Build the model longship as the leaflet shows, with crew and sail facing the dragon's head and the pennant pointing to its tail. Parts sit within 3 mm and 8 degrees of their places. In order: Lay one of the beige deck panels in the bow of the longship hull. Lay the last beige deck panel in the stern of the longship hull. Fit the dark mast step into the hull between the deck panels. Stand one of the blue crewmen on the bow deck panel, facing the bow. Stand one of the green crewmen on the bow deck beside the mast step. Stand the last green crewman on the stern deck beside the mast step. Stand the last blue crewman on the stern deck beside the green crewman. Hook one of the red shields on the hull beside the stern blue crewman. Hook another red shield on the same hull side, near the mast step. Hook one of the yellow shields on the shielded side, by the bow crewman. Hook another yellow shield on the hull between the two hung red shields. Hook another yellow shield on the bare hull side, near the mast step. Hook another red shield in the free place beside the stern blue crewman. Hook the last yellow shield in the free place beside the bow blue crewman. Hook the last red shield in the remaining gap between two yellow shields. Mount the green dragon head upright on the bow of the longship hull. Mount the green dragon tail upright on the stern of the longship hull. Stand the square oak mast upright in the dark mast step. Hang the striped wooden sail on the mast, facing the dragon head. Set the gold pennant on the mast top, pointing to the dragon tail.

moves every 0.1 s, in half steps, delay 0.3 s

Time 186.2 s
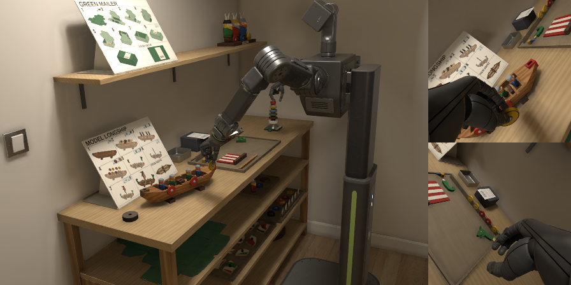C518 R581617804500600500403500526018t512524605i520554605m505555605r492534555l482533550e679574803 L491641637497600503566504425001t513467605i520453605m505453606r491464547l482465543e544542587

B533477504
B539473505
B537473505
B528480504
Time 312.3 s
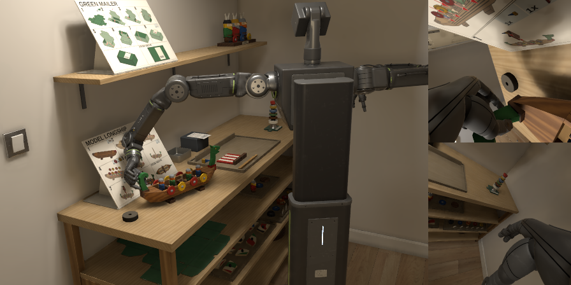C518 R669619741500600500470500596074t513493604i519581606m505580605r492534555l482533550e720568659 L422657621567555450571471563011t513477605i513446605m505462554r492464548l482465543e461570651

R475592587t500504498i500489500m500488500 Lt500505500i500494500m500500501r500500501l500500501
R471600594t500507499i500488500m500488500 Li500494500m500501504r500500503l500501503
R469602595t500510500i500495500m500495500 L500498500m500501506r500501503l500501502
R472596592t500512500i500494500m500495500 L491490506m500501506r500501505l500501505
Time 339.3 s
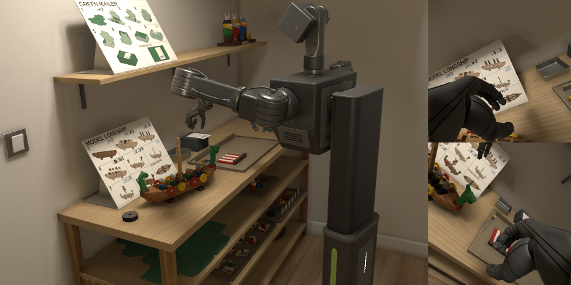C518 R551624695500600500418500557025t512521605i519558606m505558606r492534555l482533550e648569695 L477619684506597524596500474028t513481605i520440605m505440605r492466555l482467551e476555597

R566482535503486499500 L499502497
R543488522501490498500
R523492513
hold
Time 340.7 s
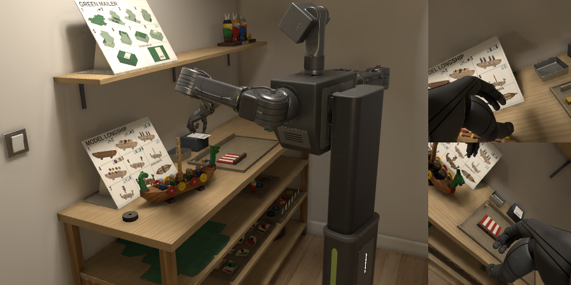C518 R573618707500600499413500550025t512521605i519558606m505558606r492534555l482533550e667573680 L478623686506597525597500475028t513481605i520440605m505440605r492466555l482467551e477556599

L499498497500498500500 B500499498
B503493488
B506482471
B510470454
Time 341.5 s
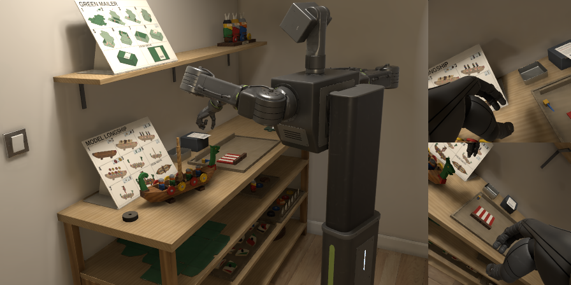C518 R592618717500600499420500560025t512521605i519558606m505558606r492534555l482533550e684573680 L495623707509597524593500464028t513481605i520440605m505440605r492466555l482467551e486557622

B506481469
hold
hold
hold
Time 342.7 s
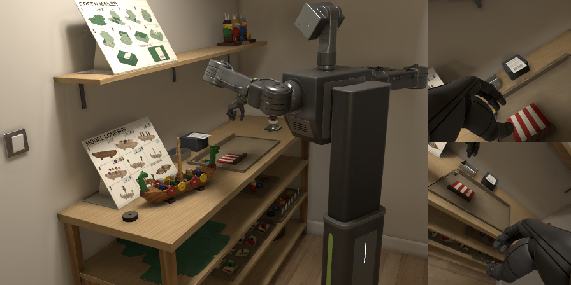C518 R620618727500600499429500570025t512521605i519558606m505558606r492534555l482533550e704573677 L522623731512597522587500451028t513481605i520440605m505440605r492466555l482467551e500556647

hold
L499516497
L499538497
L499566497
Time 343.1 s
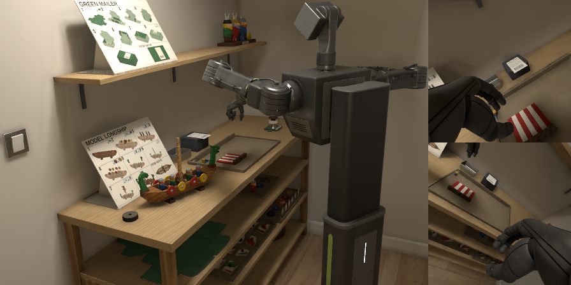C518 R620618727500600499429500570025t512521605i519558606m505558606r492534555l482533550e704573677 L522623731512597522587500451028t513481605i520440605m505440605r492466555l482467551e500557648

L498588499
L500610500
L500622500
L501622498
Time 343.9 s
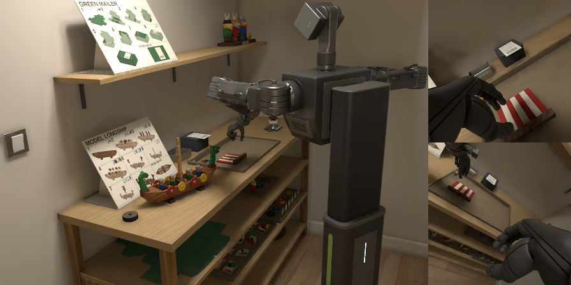C518 R620618727500600499429500570025t512521605i519558606m505558606r492534555l482533550e704573677 L522653732512597522587500451028t513481605i520440605m505440605r492466555l482467551e503577651

L499546497
L498526499
hold
L499500497
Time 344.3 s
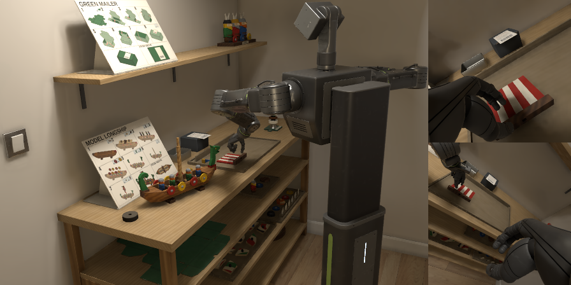C518 R620618727500600499429500570025t512521605i519558606m505558606r492534555l482533550e704573677 L522666732512597522587500451028t513481605i520440605m505440605r492466555l482467551e506588651

hold
hold
L499514497501498498500
L498528496
L499538497
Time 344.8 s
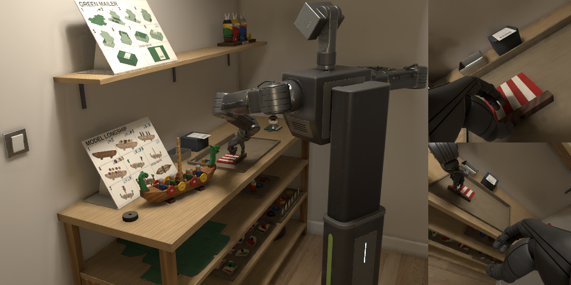C518 R620618727500600499429500570025t512521605i519558606m505558606r492534555l482533550e704573677 L522667732512597522587500451028t513481605i520440605m505440605r492466555l482467551e506589651

L499532497
L499522497
hold
hold
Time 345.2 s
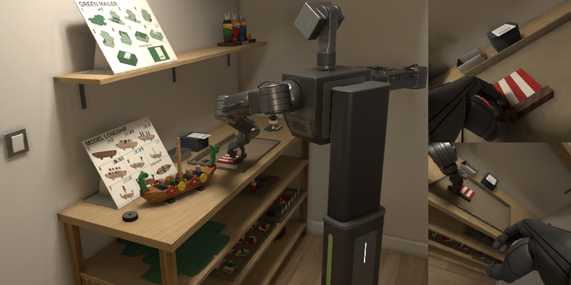C518 R620618727500600499429500570025t512521605i519558606m505558606r492534555l482533550e704573677 L522673732513597523588500452028t513481605i520440605m505440605r492466555l482467551e508593651

hold
Lt500497500i500503500m500502500
Lt500495500i500505500m500504500
Lt500495500i500505500
Lt500495500i500505500m500504500
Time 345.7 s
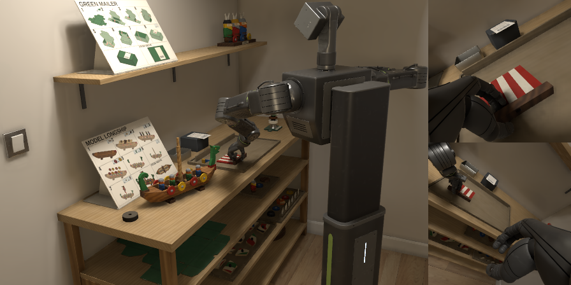C518 R620618727500600499429500570025t512521605i519558606m505558606r492534555l482533550e704573677 L522674732513597523588500452027t513480605i520441605m505441605r492466555l482467551e509594651

Lt500496500i500505500m500504500
Lt500496500i500505500m500504500
Lt500495500i500505500m500504500
Lt500500499i500501500m500504501
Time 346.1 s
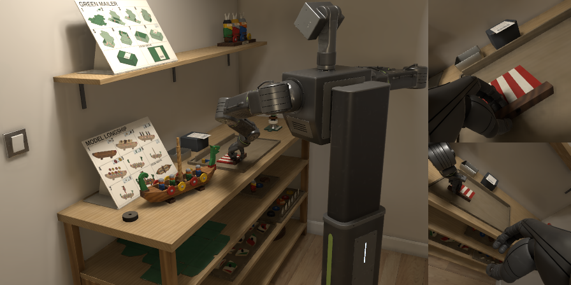C518 R620618727500600499429500570025t512521605i519558606m505558606r492534555l482533550e704573677 L522674732513597523588500452015t513474605i520447605m505446605r492466555l482467551e509594651

Lt500500499m500504500
Lt500493498i499504499m500501499l500500499
Lt501485496i499508498m500503498r500500498l500500498
Lt502479494i498510497m500506497
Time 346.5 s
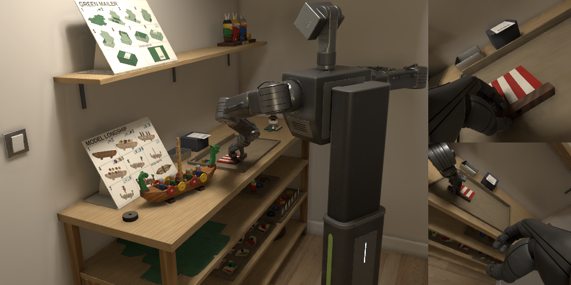C518 R620618727500600499429500570025t512521605i519558606m505558606r492534555l482533550e704573677 L522674732512597523588500452012t513474604i520449606m505450606r492466555l482467551e509594651

L499496497t502481493i498510496m500508496r500500497l501500498
L499482497i498511496l501500498
L499462494499500497500r500500498
L502432482495494487500r500500498l500500498e464452493
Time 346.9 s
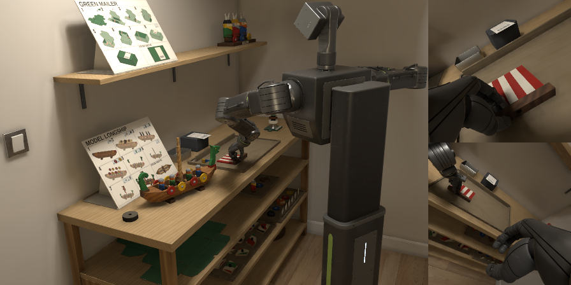C518 R620618727500600499429500570025t512521605i519558606m505558606r492534555l482533550e704573677 L522674732513597523588500452009t512471604i520450606m506449605r492466553l482467548e509594651

L504408466487486472500e446436483
L510384446480478455500r500500498l500500498e433428471
L512368433474472442500e422428452
L516358424474468432500r500499498l500499498e419436438
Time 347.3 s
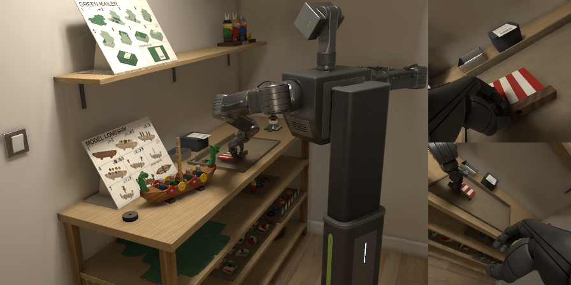C518 R620618727500600499429500570025t512521605i519558606m505558606r492534555l482533550e704573677 L523665730518596521589493455009t512471604i521450606m506449605r492467551l482467546e503587649

L517356417474466424500e423440431
L518356413479466421500e424442420
L519356411481466417500e428456410
L520358410487466416500t503483494r499499499l500499499e430476400
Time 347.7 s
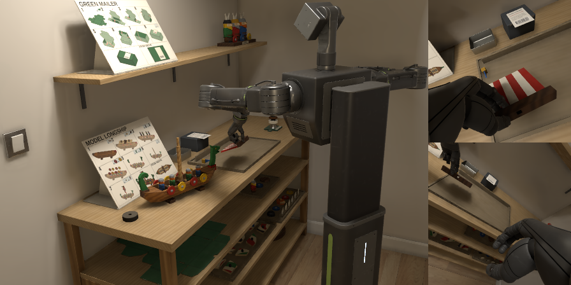C518 R620618727500600499429500570025t512521605i519558606m505558606r492534555l482533550e704573677 L526641718549586514586455475009t512471604i521450606m506449605r492466549l482466544e489576640

L520360410491466414500e436494391
L520366410496466417500
L519372414501466421500
L519388421502470429500
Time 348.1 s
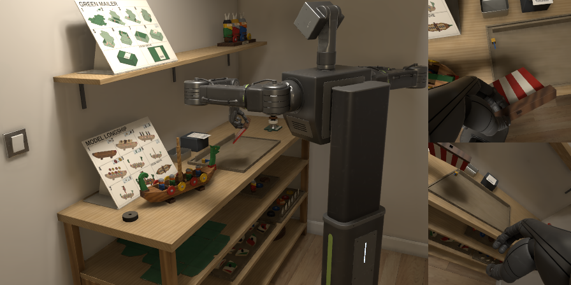C518 R620618727500600499429500570025t512521605i519558606m505558606r492534555l482533550e704572677 L531616703581555522557418496009t513471604i521450606m506449605r491465548l482465543e477570623

L517402432505474438500
L514424444505480450500
L511440459507486461500
L508464474504492476500
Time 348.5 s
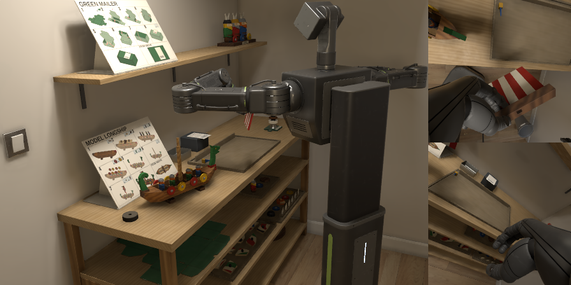C518 R619618727500600499429500570025t512521605i519558606m505558606r492534555l482533550e704572677 L534595690590517540518402502009t513471604i521450606m506449605r491465548l482465543e470571604

L503482488502496487500
hold
hold
hold
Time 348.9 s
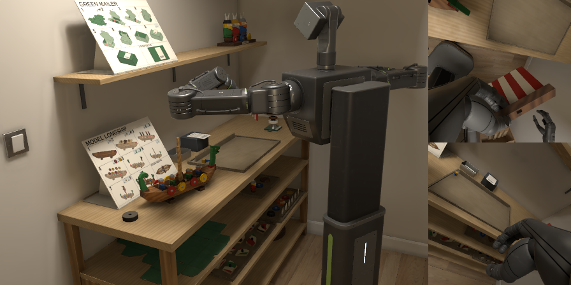C518 R619618727500600499429500570025t512521605i519558606m505558606r492534555l482533550e704572677 L536587685589501546501400500009t513471604i521450606m506449605r491465548l482465543e469572596

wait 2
B501501503
B505504513
B511508528
B518512543
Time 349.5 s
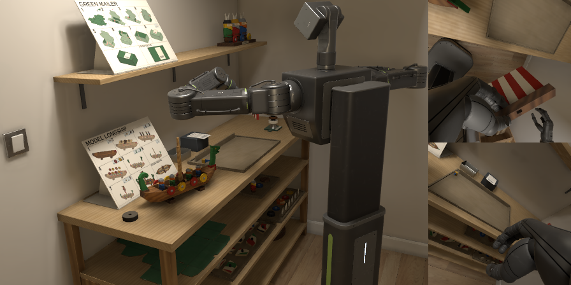C518 R619618727500600499429500570025t512521605i519558606m505558606r492534555l482533550e703572678 L536587685589500546500400500009t513471604i521450606m506449605r491465548l482465543e469573595

B522515555
L491502499 B526518564
B528521571
B530523575
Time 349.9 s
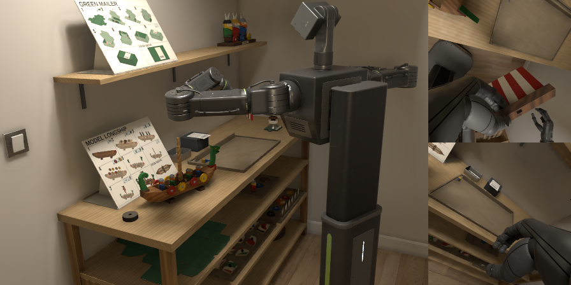C518 R602618730499600499423500564025t512521605i519558606m505558606r492534555l482533550e686572692 L523586682584500554500400500009t513471604i521450606m506449605r491465548l482465543e463573584

B529523576
B528521573
B526519567
B523517558
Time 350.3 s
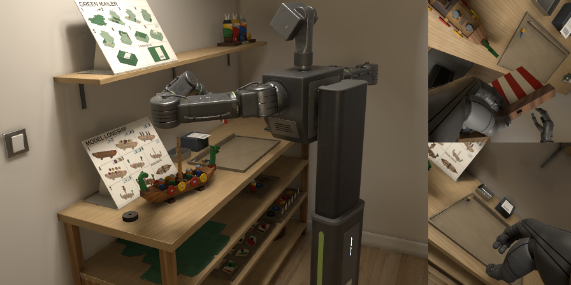C518 R560618734500600499411500546025t512521605i519558606m505558606r492534555l482533550e651572714 L492587669571500571500400500009t513471604i521450606m506449605r491465548l482465543e455573560

B518513547
B513509533
B507505518
hold
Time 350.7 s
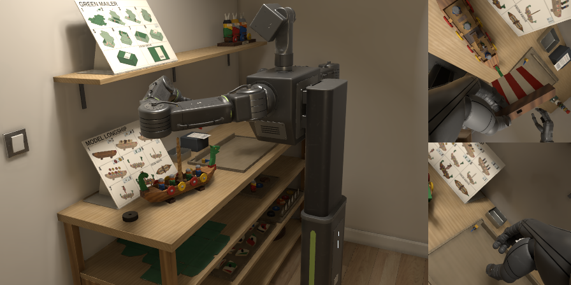C518 R523618728500600499404501529025t512521605i519558606m505558606r492534555l482533550e619572725 L469587652556500583500400500009t513471604i521450606m506449605r491465548l482465543e453573540

hold
Lt503483494i497512495r500499499
hold
hold
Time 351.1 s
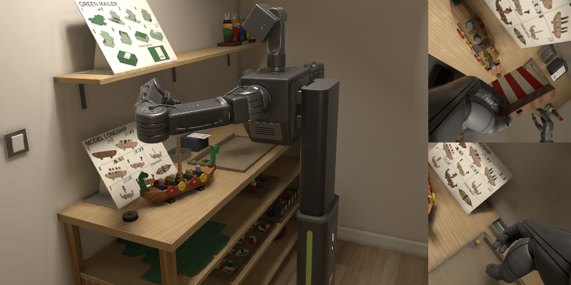C518 R515618726500600499403500524025t512521605i519558606m505558606r492534555l482533550e613572726 L464587647553500585500400500009t513471604i521450606m506449605r491465548l482465543e453573536

hold
hold
hold
hold
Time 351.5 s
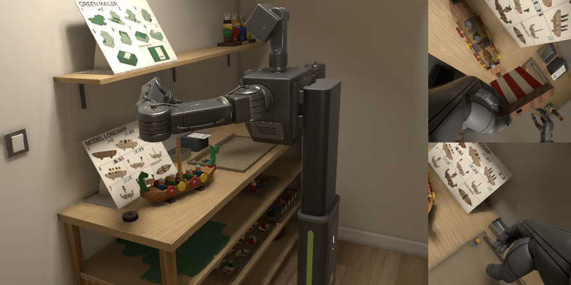C518 R515618726500600499403500524025t512521605i519558606m505558606r492534555l482533550e613572727 L464587648553500585500400500009t513472605i520450606m506450604r491464547l482465543e453573536

hold
hold
hold
L501516498
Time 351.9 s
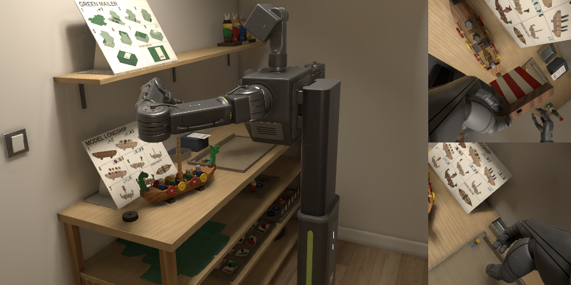C518 R515618726500600499403500524025t512521605i519558606m505558606r492534555l482533550e613572726 L464587648553500585500400500009t514472605i520450606m506450604r491464547l482465543e453573536

L501536498502498501500
L503564499
L503582499503496499500
L502594501503496499500
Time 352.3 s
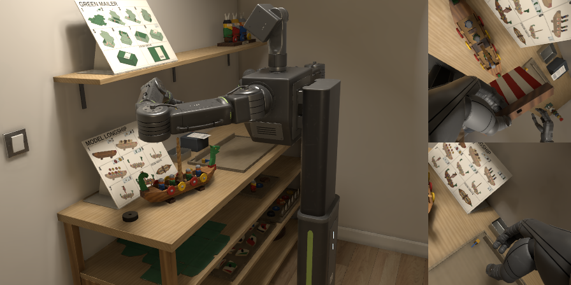C518 R515618726500600499403500524025t512521605i519558606m505558606r492534555l482533550e613572727 L464588648553500585500400500009t514472605i520450606m506450604r491464547l482465543e453574536

L500596500502496501500
L498586496502496501500
L494572491
L489552488
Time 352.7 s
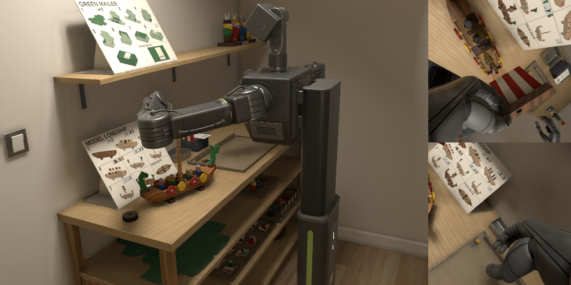C518 R515618726500600499403500524025t512521605i519558606m505558606r492534555l482533550e613572727 L464602648551498586500400498009t514472605i520450606m506450604r491464547l482465543e454580535

L487534484
L490518486
hold
L499500497
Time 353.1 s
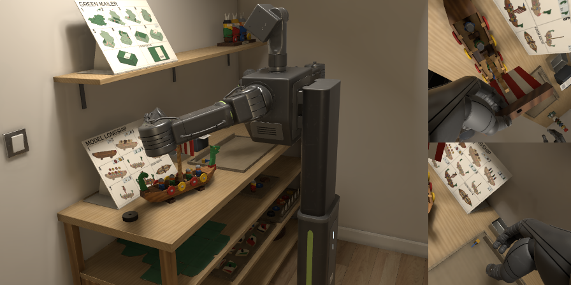C518 R515618726500600499403500524025t512521605i519558606m505558606r492534555l482533550e613572727 L462614647550498587500400498009t514472605i520450606m506450604r491464547l482465543e455585534

hold
Lt501482494i499511496m499506497
hold
hold
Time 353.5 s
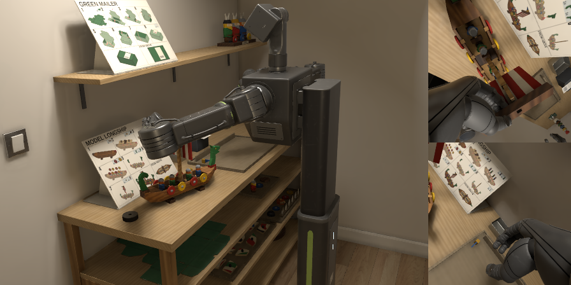C518 R515618726500600499403500524025t512521605i519558606m505558606r492534555l482533550e613572727 L461616646550498587500400498009t514472605i520450606m506450604r491464547l482465543e455585534

L498500496501498498500
L497502493
L496504492501498496500
L496504492501500496500
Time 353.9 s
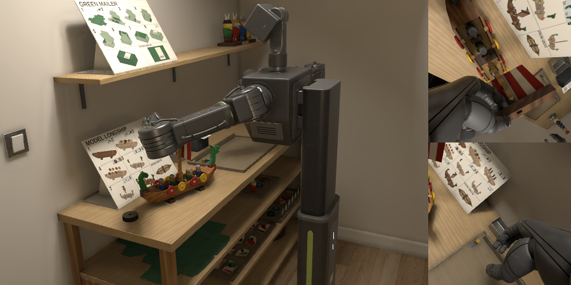C518 R515618726500600499403500524025t512521605i519558606m505558606r492534555l482533550e613572727 L461616646549498587500400498009t513472605i521451605m505450605r491464547l482465543e455585534

L497504493501500496500
hold
L501504498
L501506498
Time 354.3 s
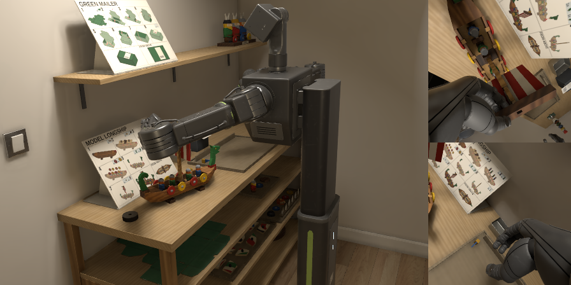C518 R515618726500600499403500524025t512521605i519558606m505558606r492534555l482533550e613572727 L460617645549497587497400498009t512472605i521451605m505450605r491464547l482465543e456586533

L501508498
L501508498
Lt503482493
hold
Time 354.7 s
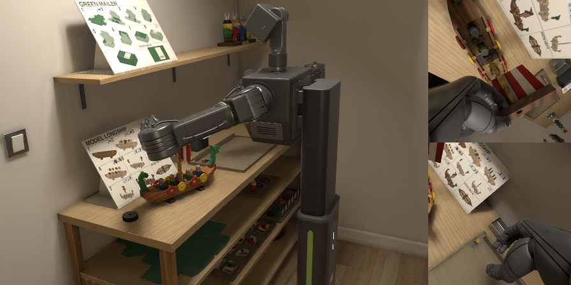C518 R515618726500600499403500524025t512521605i519558606m505558606r492534555l482533550e613572727 L460618645549496587497400498009t512472605i521451605m505450605r491464547l482465543e456586533

hold
L501492498t505482493
L503486499
L506482502
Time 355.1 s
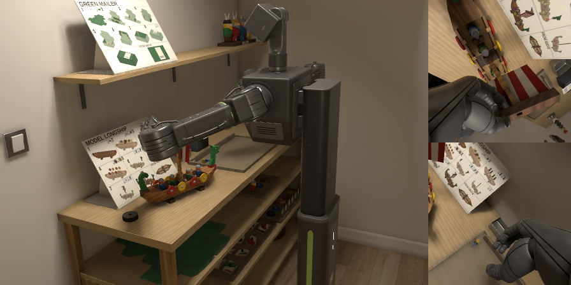C518 R515618726500600499403500524025t512521605i519558606m505558606r492534555l482533550e613572727 L460619645549496587497400497009t511472605i521452605m505449605r491464547l482465543e456586533

L511484505e495488504
L511490505
hold
hold
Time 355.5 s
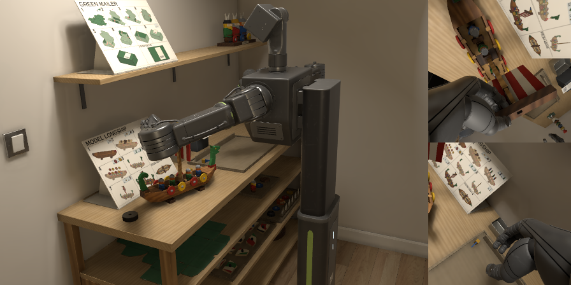C518 R515618726500600499403500524025t512521605i519558606m505558606r492534555l482533550e613572727 L461617645549497587497400498009t513472604i521451605m505450604r491464547l482465543e456585533

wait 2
L498500496498500496500
L496502495496502492500
L494504494493504488500
L496504492493504488500
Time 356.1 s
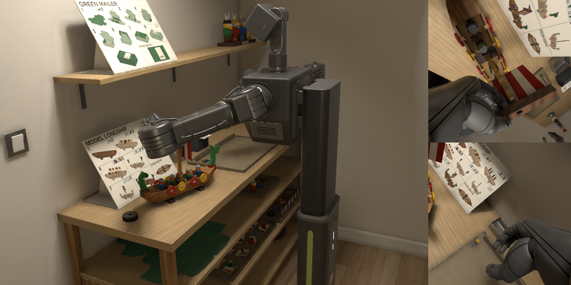C518 R515618726500600499403500524025t512521605i519558606m505558606r492534555l482533550e613572727 L461616646549497587497400498009t513472604i521451605m505450604r491464547l482465543e455585534

L497504493
hold
L501504498
L501506498
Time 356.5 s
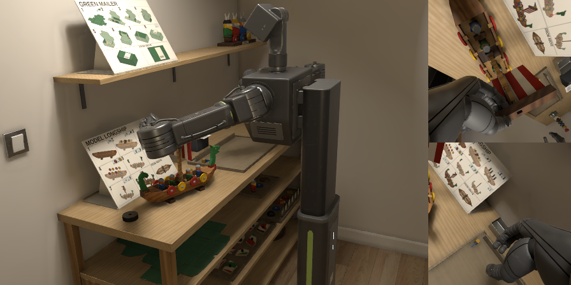C518 R515618726500600499403500524025t512521605i519558606m505558606r492534555l482533550e613572727 L460617645550497586491400501009t513472604i521451605m505450604r491464547l482465543e455585535

L501508498
L501508498
L501506498
Lt504482494i497511496
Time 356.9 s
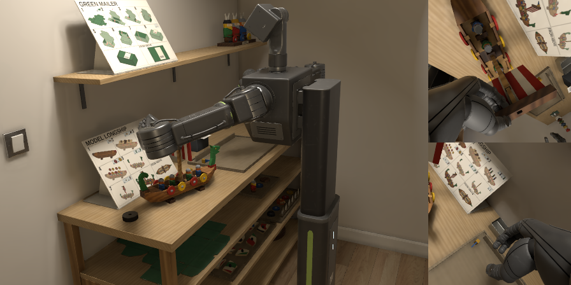C518 R515618726500600499403500524025t512521605i519558606m505558606r492534555l482533550e613572727 L460618645550497586490401502009t513472604i521451605m505450604r491464547l482465543e455586535

hold
hold
L502500497
L502502497502500501500
